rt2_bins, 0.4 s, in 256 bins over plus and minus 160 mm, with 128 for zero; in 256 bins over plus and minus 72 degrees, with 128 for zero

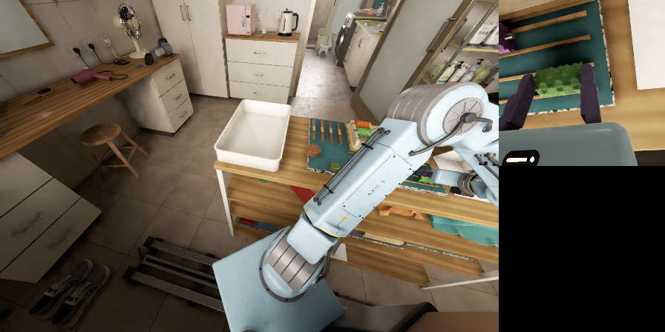R 49 -579 53, 58 -49 -65, -64 -77 0, 55. Base. Camera 11 151 493, 60 -28 -75, -43 -91 0

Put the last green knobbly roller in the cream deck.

0 141 119 145 128 128 128 95 128 128 128
